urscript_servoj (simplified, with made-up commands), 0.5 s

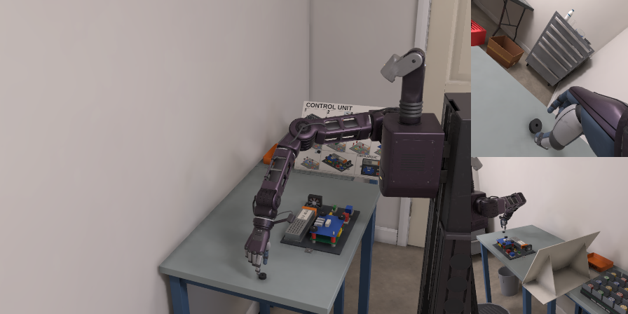R joints 92 -10 -125 68 109 -21 -3, 476 220 44, 0 0 -100, 26 96 0, 25, tips 13 13 104, 12 65 105, 5 37 62, -8 34 56, -18 32 50. Torso joints 650. Base. Camera 288 1503 992, 17 -90 -41, -98 -17 -5
servoj([1.6027, -0.1767, -2.1884, 1.1949, 1.9020, -0.3643, -0.0587])
rq_move(176)
set_thumb([0.013, 0.013, 0.104])
set_index([0.012, 0.065, 0.105])
set_middle([0.005, 0.037, 0.062])
set_ring([-0.008, 0.034, 0.056])
set_little([-0.018, 0.032, 0.050])
set_torso([0.650])
set_base([0.000, 0.000, 0.0000])

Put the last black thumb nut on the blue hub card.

servoj([1.4790, -0.1661, -2.1296, 1.1292, 1.7680, -0.3955, -0.0546])
rq_move(174)
set_index([0.012, 0.066, 0.105])
set_middle([0.005, 0.036, 0.062])
set_ring([-0.008, 0.034, 0.055])
set_little([-0.017, 0.032, 0.050])
set_base([0.000, 0.000, 0.0003])
